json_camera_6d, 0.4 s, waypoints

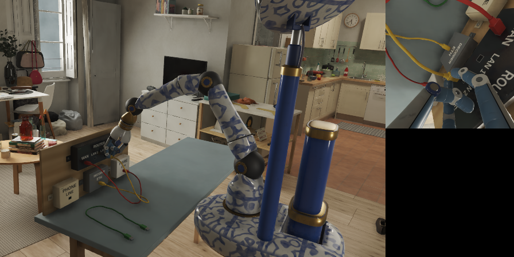R -353 115 1415, -46 82 35, -79 -56 27, 20, tips 0 28 102, 13 4 148, -12 4 147. Base. Camera 710, 8 -96 -27
{"arm": {"position": [-0.353, 0.115, 1.415], "rotation": [-0.414, 0.156, -0.897, -0.788, -0.556, 0.267], "gripper": 0.020, "thumb": [0.000, 0.028, 0.102], "index": [0.013, 0.004, 0.148], "middle": [-0.012, 0.004, 0.147]}, "base": [0.000, 0.000, 0.000]}

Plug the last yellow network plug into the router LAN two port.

{"arm": {"position": [-0.357, 0.114, 1.417], "rotation": [-0.413, 0.155, -0.897, -0.780, -0.570, 0.260], "gripper": 0.005, "thumb": [0.000, 0.028, 0.102], "index": [-0.003, 0.001, 0.140], "middle": [0.004, 0.001, 0.139]}, "base": [0.000, 0.000, 0.000]}
